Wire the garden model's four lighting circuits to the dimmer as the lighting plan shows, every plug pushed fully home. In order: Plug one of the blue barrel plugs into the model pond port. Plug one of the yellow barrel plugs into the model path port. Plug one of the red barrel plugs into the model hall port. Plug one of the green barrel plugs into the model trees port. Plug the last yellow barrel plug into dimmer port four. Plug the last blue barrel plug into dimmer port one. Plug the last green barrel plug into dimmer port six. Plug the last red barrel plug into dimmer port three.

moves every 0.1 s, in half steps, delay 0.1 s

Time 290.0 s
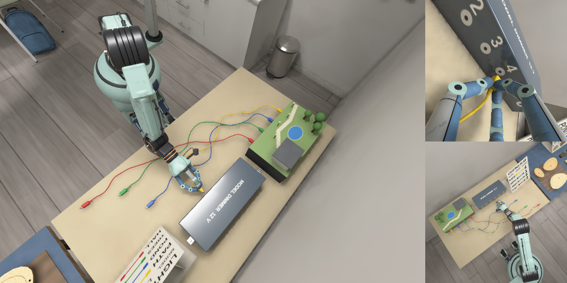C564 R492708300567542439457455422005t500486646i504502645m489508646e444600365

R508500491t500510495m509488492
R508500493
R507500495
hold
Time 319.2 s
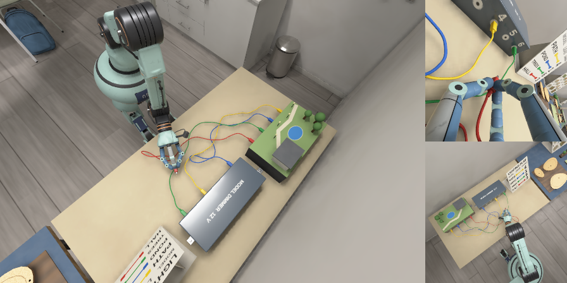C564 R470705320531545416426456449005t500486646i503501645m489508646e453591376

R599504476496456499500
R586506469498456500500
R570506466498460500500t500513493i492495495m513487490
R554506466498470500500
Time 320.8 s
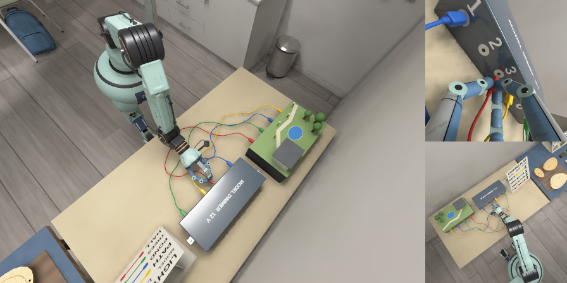C564 R503708309567538437455454424006t500486646i504501645m488508646e452600369

R508500493
R508498493
hold
Rt499512494i497498498m511488492
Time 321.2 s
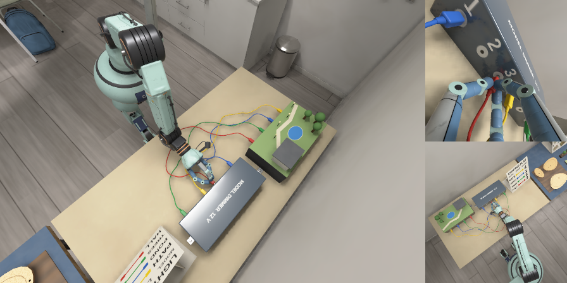C564 R505708308568538437455454424006t500486646i504501645m488508646e453601369

Rt499513493i495497497m512487491
Rt499514492i493496496m514486490
R503500496t499516490i490494493m517484487
R505500495t499523485i481489485m525480478
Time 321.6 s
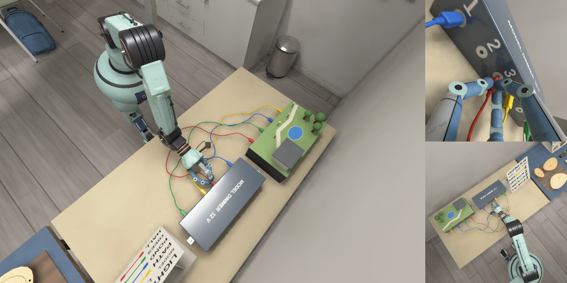C564 R505708308568538437455454424005t500487645i504501645m488508646e453601369

R509500494t499524484i480488483m527479476
R510502492t499524485i480488484
R512504490t499524485
R513504488
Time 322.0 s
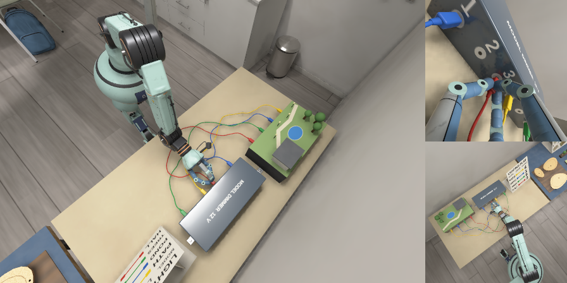C564 R505708307568538437455454424004t500487645i503501644m489508646e453601369

R513504488
R512504490
Rt499524485i481488485
hold
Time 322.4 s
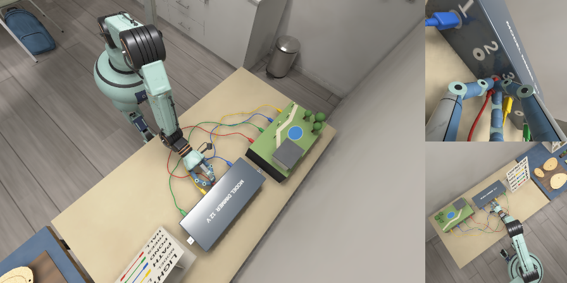C564 R506708306568538437455454424004t500487645i503501644m489508645e453602369

hold
R505502497t500513493i490494493m515488490
R500500500t500499500i499500500m501500500
R500500500t500498500i502501500m498501500
R500500500t500496500i504502500m497502500
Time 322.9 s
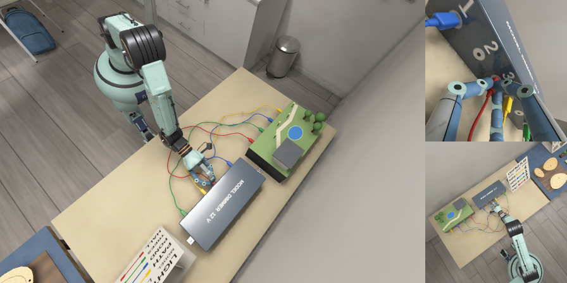C564 R506708306568538437455454424006t500485645i503502644m488509646e453601369

R495496505t500494500i512507501m494502500
R490492508t500497500i510506501m497500500
R485482513t500487501i517510502m489505500
R480472518t500490501i514508501
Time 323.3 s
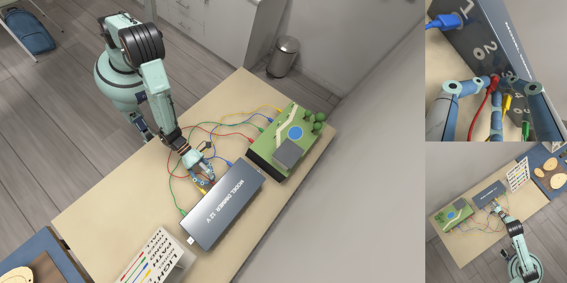C564 R505707308568538437455454424021t500480645i513507645m483510646e453600370

R473460523t500492501i511506501
R468454528m496502501
R460444535i502502501
R457438540
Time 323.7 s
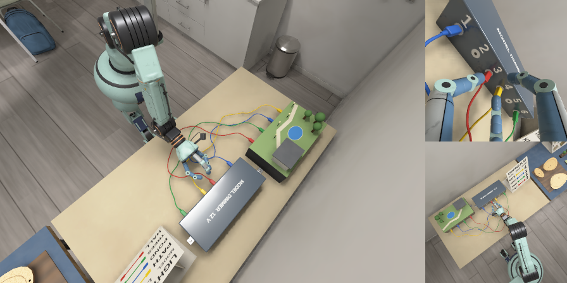C564 R498697313567538437455454424043t500470646i526514646m474515646e449591373

R455436542
R455440538
R460446535
R465454530
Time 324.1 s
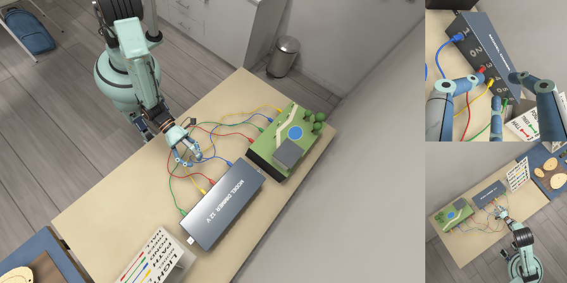C564 R489684322567538437455454424045t500470647i526515647m474515647e442577381

R475464523
R480472518
R488486510
hold
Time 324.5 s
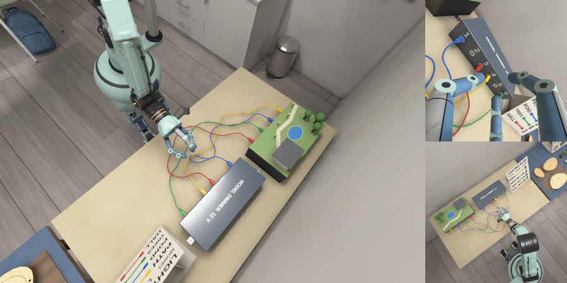C564 R483677327567538437455454424045t500470647i526515647m474515647e436569388

R502500498
hold
hold
hold
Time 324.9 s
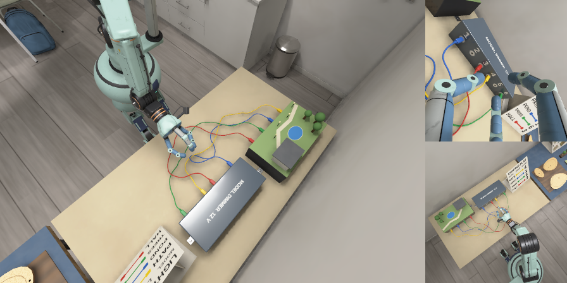C564 R483677327568538437455454424045t500470647i526515647m474515647e436569388

hold
hold
hold
hold
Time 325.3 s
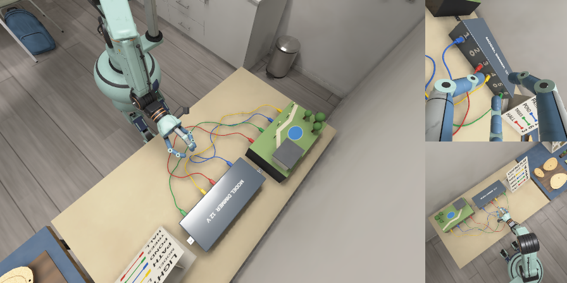C564 R483677327568538437455454424045t500470647i526515647m474515647e436569388

hold
hold
hold
hold
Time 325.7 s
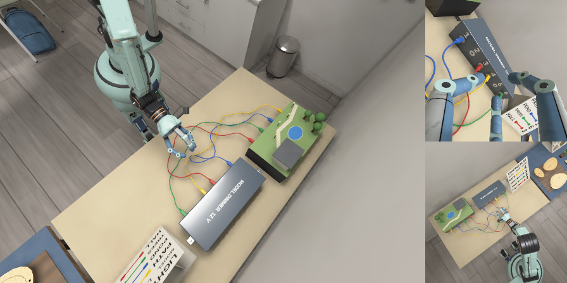C564 R483677327568538437455454424045t500470647i526515647m474515647e436569388

done
